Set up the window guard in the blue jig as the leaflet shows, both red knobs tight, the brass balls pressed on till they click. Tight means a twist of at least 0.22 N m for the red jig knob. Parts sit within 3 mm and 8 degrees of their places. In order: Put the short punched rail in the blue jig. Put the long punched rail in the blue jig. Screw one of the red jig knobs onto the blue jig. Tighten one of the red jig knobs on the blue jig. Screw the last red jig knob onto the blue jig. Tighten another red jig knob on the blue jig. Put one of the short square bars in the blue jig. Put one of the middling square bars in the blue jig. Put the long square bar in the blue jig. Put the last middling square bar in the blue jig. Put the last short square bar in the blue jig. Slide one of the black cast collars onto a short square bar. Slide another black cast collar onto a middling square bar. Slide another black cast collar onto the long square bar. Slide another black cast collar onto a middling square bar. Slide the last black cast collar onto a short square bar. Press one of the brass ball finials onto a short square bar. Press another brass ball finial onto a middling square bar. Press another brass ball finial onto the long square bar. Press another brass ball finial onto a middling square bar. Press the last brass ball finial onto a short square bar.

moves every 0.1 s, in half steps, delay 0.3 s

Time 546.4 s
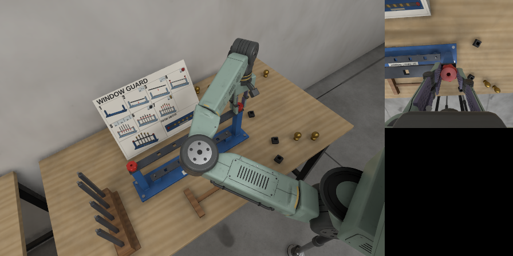C552 R530667403500600500588500548033e493625323

hold
hold
R499500501501504501515
hold
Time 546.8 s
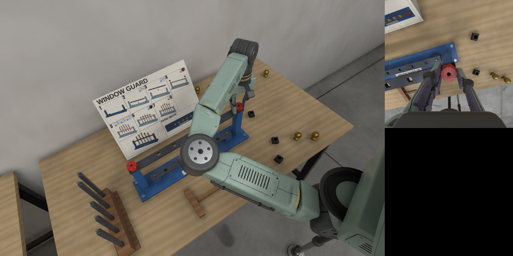C552 R530667402500600500596500527033e493623322

hold
hold
hold
hold
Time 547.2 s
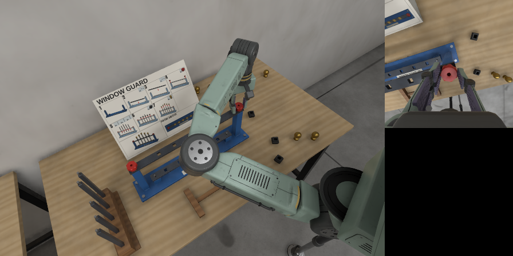C552 R530667403500600500597500525041e493623322

R496470496500500500508
R485446490500496500500
R454450471500474500500
R424476450499452499500e489480429
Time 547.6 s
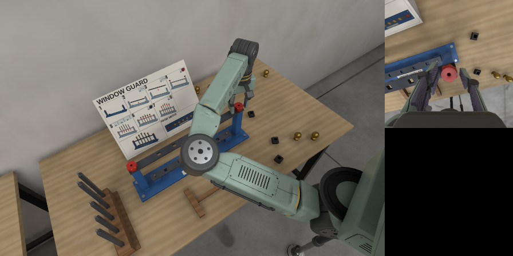C552 R530667403500600500597500525048e493623322

R407490441499442499500
R405496438500438500500
R406500440500440500500
R405500438500440500500
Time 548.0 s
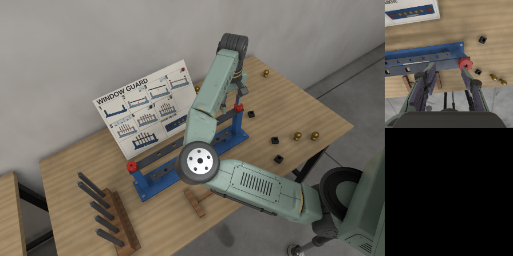C552 R518658395500600500588500547056e492618314

R407500441499440501500
R407498441499440501500
R407498441500440500500
R406500440500440500500
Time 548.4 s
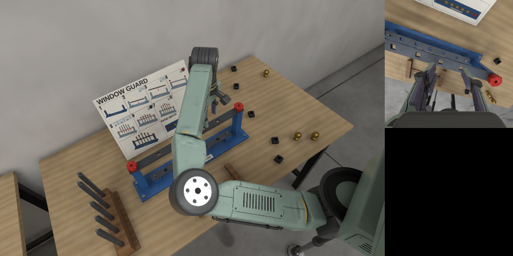C552 R498658382500600500558500581056e490617296

R406500440499440501500
R407498441499440501500
R406498440499440501500
R405500438500440500500
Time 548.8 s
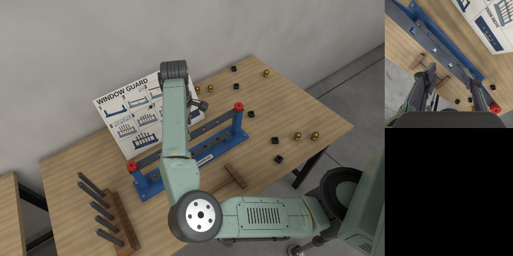C552 R477658369501600500516500599056e491617283

R406500440500440500500e508492479
R406500440500440503500
R409498443500442503500
R409498443499444501500
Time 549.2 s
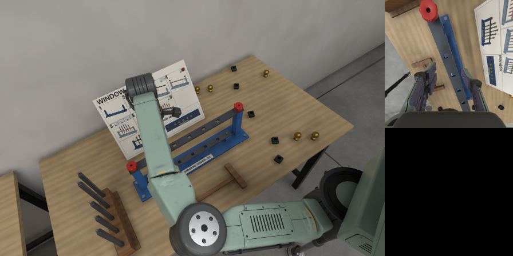C552 R454657354501600500466500594056e493616275

R427500453499454501500
R449500468500468503500
R475500485500484503500
R493500495499494501500
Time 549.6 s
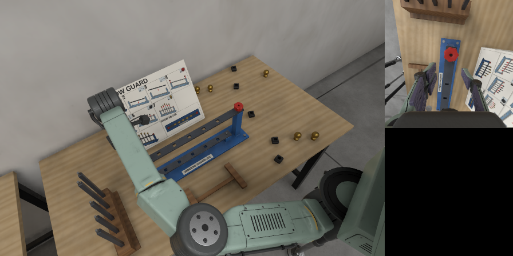C552 R437657343501600500434501575056e493616275

hold
hold
hold
hold
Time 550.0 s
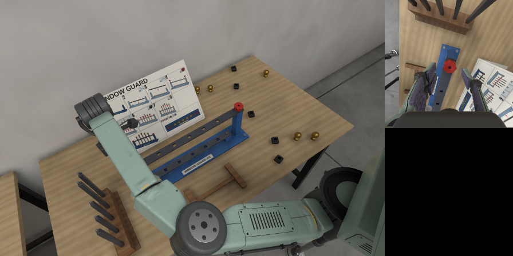C552 R433657340500600500426500567056e493616276

R497522503
R497544503
R499550501
R500538500
R501520501
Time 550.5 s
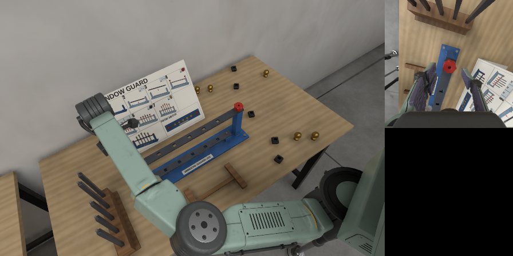C552 R432659340500600500426500567056e492617276

hold
hold
R499500499500500500460
R499500499500500500460
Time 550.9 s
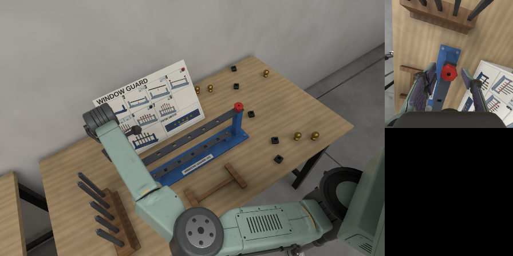C552 R432667341500600500426500567056e492620274

R500500500500500500460
R500500500500500500460
R500500500500500500460
R500500500500500500465
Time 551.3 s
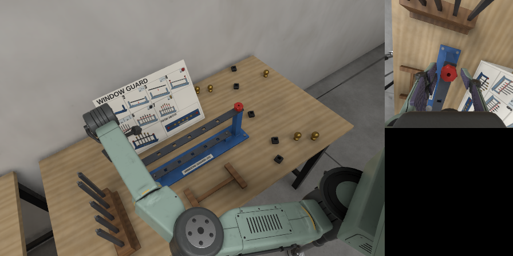C552 R432667341500600500426500567046e492620274

hold
hold
hold
hold
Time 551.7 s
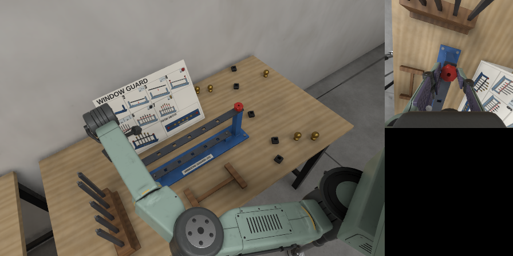C552 R432667341500600499426500567034e492620274

R500500500500530500500
R500500500500554500500
R500500500500544500500
hold
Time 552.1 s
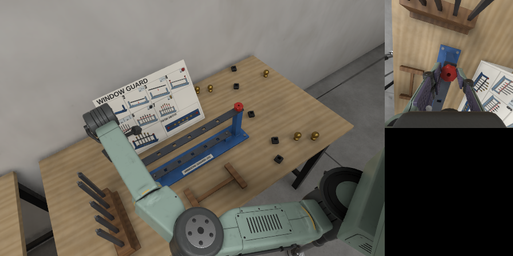C552 R432667341500600500427500569033e491621274

hold
hold
R503500500501502499515
hold
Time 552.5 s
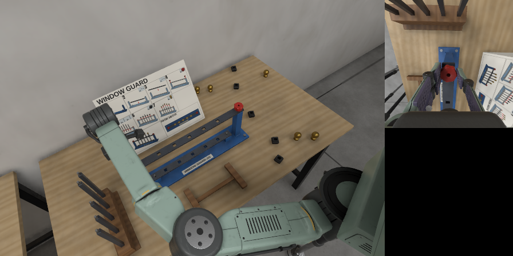C552 R432667341500600499445500584033e491621274

hold
R503500500500502500500
hold
hold
hold
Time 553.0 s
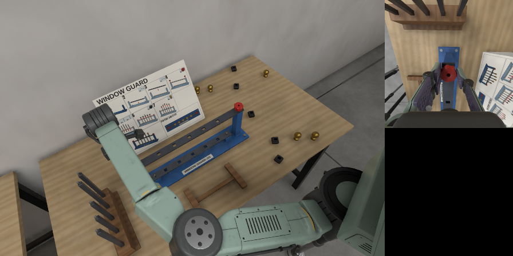C552 R432667341500600500445500584033e491621274

hold
hold
hold
hold
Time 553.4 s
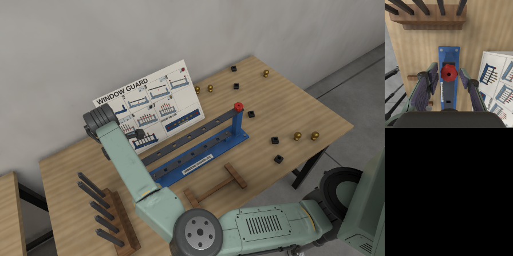C552 R432667341500600500446500584048e491621274

hold
R499468499500500500484
R496438493500500503500
R485420473492500512500
R472422447484500523500
R459440423481500529500
R453464408481500529500
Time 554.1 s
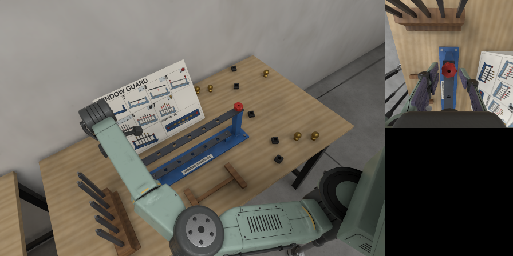C552 R432658339498600499446500584040e493616275

R450486402482500528500
R453498408483500526500e518506445
R464514429485500522500e510520452
R480526464491500514500
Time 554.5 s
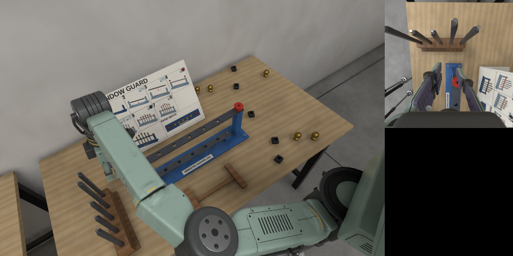C552 R424648325480597487446500584032e497609270

R491520484494500508500
R499506496
hold
hold
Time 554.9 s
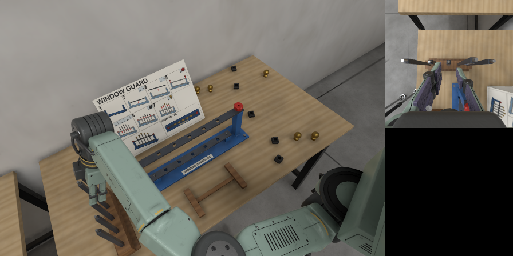C552 R416651310465591477446500584032e500612260

hold
hold
R492522497
R483542491
R478554488
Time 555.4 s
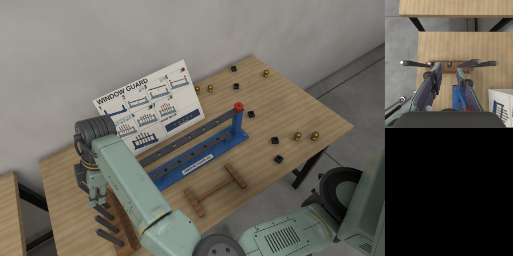C552 R416651309464590477446500584032e500612260

R481548488
R483542491
R488534492
R492520494
